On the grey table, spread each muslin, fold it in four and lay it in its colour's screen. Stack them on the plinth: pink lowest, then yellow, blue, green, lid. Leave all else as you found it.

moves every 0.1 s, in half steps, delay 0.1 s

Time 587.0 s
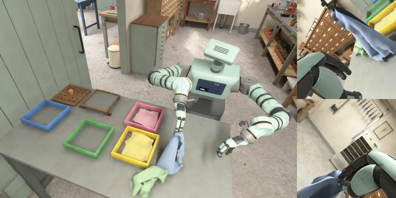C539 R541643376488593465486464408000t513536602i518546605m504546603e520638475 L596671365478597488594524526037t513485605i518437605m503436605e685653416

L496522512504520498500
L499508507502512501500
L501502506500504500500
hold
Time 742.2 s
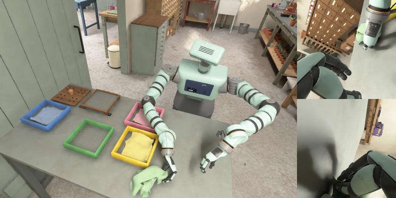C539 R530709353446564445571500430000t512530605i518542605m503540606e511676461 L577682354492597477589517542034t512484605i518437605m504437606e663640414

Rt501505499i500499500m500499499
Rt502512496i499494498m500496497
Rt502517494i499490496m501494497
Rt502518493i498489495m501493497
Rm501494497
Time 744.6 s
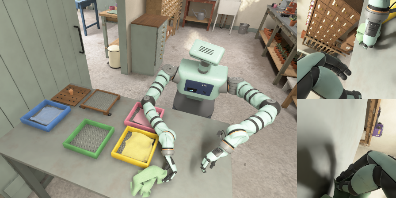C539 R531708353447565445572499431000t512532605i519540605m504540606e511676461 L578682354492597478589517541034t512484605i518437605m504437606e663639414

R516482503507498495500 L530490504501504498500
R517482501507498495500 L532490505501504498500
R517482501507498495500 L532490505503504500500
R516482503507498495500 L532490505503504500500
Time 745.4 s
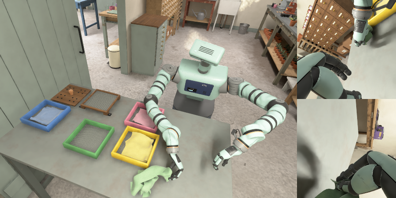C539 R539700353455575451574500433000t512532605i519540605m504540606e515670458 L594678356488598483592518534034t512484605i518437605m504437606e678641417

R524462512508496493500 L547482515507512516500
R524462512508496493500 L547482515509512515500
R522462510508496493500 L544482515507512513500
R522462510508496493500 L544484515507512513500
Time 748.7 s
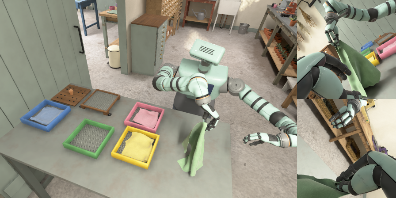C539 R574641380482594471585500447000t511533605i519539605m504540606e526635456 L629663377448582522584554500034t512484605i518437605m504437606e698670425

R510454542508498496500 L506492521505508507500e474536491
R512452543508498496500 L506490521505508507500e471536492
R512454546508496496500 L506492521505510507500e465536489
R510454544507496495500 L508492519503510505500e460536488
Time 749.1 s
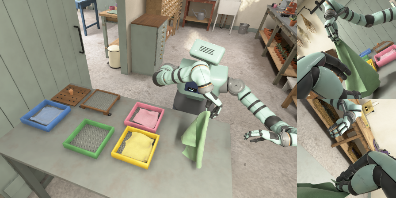C539 R577630391486596477586500450000t511533605i519539605m504540606e526627459 L631661382445578529581559496034t512484605i518437605m504437606e692680424

R509456546507498495500 L504494514502506504500e465528492
R507460549507498498500 L501496508e474516494
R505460551505496497500 L499494507502502501500e485506496
R504462552505496497500 Le493500497
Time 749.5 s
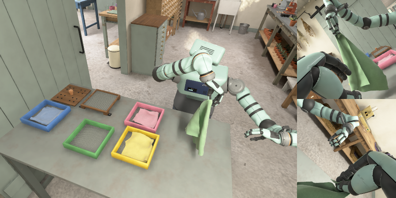C539 R579622401489597480588500452000t511533605i519539605m504540606e524622462 L632661383444576532579561495034t512484605i518437605m504437606e687684423

R504462552507498498500
R504462552508498496500
R504462552507498495500 L500498503
R504464549505498497500
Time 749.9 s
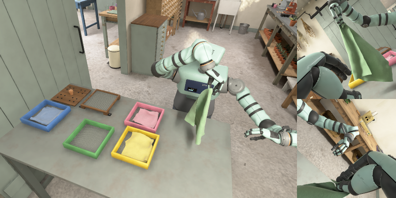C539 R581615410492598484588500453000t511533605i519539605m504540606e523618465 L632661383444576532579561495034t512484605i518437605m504437606e687684423

R503470541504498498500
R502480530504498498500
R500488516
R498494506
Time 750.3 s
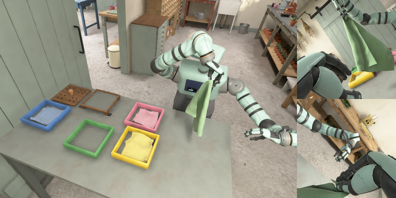C539 R582610418493599487589500454000t511533605i519539605m504540606e522614468 L632661383444576532579561495034t512484605i518437605m504437606e687684423

hold
hold
hold
hold
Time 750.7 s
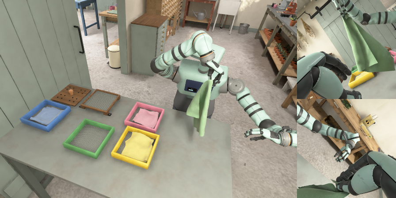C539 R581609418493599487589500454000t511533605i519539605m504540606e522613468 L632661383444576532579561495034t512484605i518437605m504437606e687684423

hold
hold
hold
R497498503 L497496503
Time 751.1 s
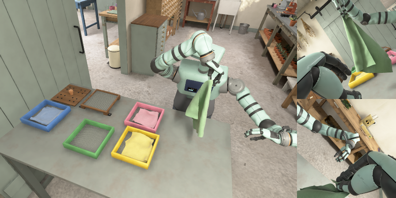C539 R581609418493599487589500454000t511533605i519539605m504540606e522613468 L632661383444576532579561495034t512484605i518437605m504437606e687684423

L496496505
hold
hold
hold
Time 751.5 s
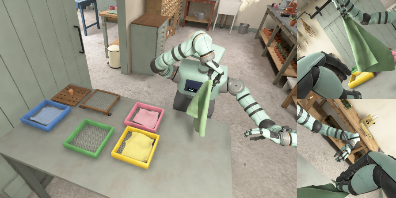C539 R581610418493599487589500454000t511533605i519539605m504540606e522614468 L632661384444576532579561495034t512484605i518437605m504437606e687684423

hold
hold
hold
hold
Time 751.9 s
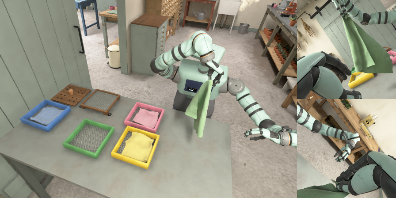C539 R581610418493599487589500454000t511533605i519539605m504540606e522614468 L632661383444576532579561495034t512484605i518437605m504437606e687684423

hold
hold
hold
hold
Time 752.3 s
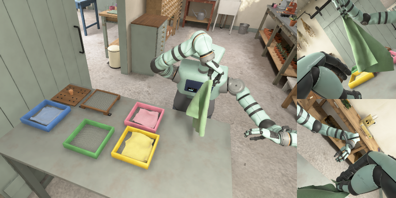C539 R581610418493599487589500454000t511533605i519539605m504540606e522614468 L632661384444576532579561495034t512484605i518437605m504437606e687684423

hold
hold
hold
hold
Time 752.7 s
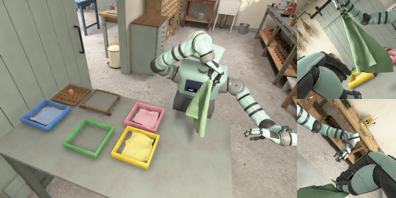C539 R581610418493599487589500454000t511533605i519539605m504540606e522614468 L632661384444576532579561495034t512484605i518437605m504437606e687684423

hold
hold
hold
hold
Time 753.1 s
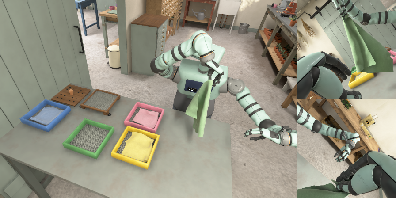C539 R581610418493599487589500454000t511533605i519539605m504540606e522614468 L632661384444576532579561495034t512484605i518437605m504437606e687684423

hold
hold
hold
hold
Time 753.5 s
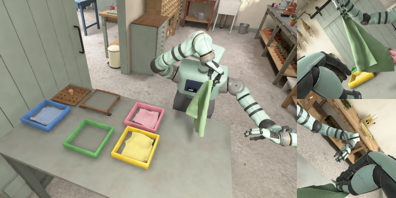C539 R581610418493599487589500454000t511533605i519539605m504540606e522614468 L632661384444576532579561495034t512484605i518437605m504437606e687684423

hold
hold
hold
hold
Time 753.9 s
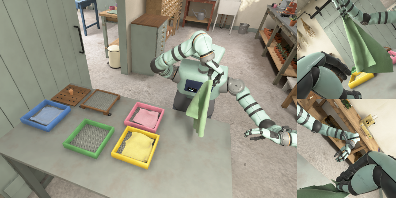C539 R581610418493599487589500454000t511533605i519539605m504540606e522614468 L632661384444576532579561495034t512484605i518437605m504437606e687684423

hold
hold
hold
hold
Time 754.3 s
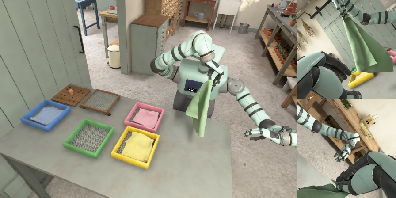C539 R581610418493599487589500454000t511533605i519539605m504540606e522614468 L632661384444576532579561495034t512484605i518437605m504437606e687684423

hold
hold
hold
hold
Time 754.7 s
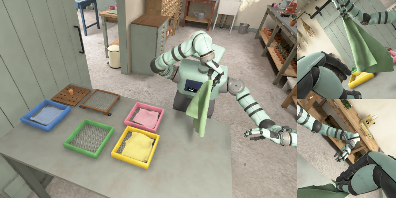C539 R581610418493599487589500454000t511533605i519539605m504540606e522614468 L632661384444576532579561495034t512484605i518437605m504437606e687684423

hold
hold
hold
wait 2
R496498499500506500500 L499498504501492498500t500496500i500504500m500504500
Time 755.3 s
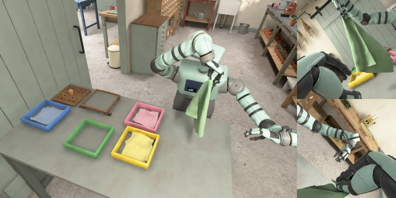C539 R581610418493599487589500454000t511533605i519539605m504540606e522614468 L632661384444576532579561495034t512484605i518437605m504437606e687684423

R492500494500512500500 L498502506505484497500t501494499i500502499m500502499
R490502490500516500500 L495504509509478495500t501490498i500505499m500503499
R487504487500520500500 L494506511511472493500t500498500i500501500m500501500
R485504483500522500500 L494508511511470493500t500495499i500503500m500502500
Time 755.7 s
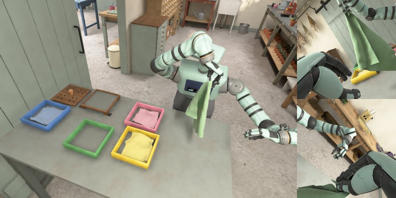C539 R580610415492599489584500446000t511533605i519539605m504540606e521613469 L631662384442577528581558509024t513477604i518441605m504440605e690689426

R485504483497522500500 L495508509512470494500t500492498i500505499m500503499
R487504484497524500500 L495508509513470493500t500503500i500500501m500501500e512524520
R487504484500524500500 L496508512512470492500t500505501i500498501e510522519
R487504484500522500500 L494508511511470493500i500497501
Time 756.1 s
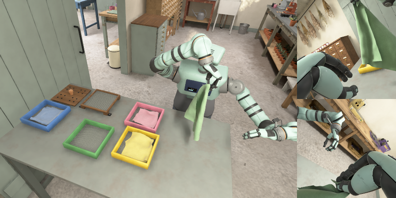C539 R577612411490599490573500432000t511533605i519539605m504540606e521613469 L630665386441578522579551533019t513475603i518443605m504442605e694694431

R488504483500522500500 L494506511512470494500
R487504484500520500500 L491506511514470496500
R490504487497520500500 L488508511514470496500
R490504490497520500500 L486508511516470500500
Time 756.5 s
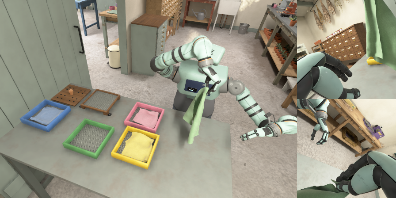C539 R574614407489599492561500421000t511533605i519539605m504540606e521612469 L629667387440578515571544555026t513480604i518441605m504442605e699696436

R491504492500518500500 L484506513517472504500
R491502492500516500500 L483506512517472504500
R493502492500516500500 L481508513517472501500e505508509
R493504492500518500500 L481508513517472501500
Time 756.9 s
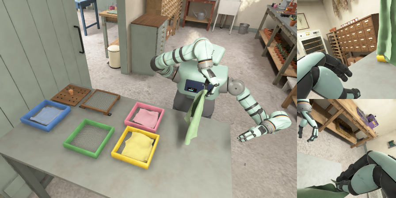C539 R573615404488599493550500413000t511533605i519539605m504540606e522612469 L625669389436576512556536575026t513480604i518441605m504442605e701697439

R491504492497518500500 L483506512517472504500
R491502492497516500500 L483506512517472504500
R491502492500516500500 L481506513517472504500
R493504492500518500500 L481508513516472503500
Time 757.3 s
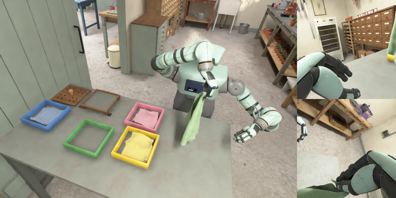C539 R571616401487599494538500407000t512533605i519540605m504539606e523611470 L621671391432573508537525589026t513480604i518441605m504442605e704696440

R493504492500518500500 L481508513517472501500e501490493
R491504492500518500500 L481506513519472502500e496488489
R491504492498516499500 L481506513517470504500
R491504492497516500500 L481506513517472504500
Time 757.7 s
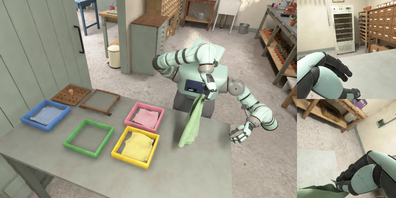C539 R570618399486599497525500403000t512533605i519540605m504539606e524610469 L617674393429571502516513598026t513480604i518441605m504442605e704693439

R492502494499516502500 L481506513519474502500
R494500495500514500500 L487504510514478501500
R497500497500510500500 L491500508509484502500
R497500500
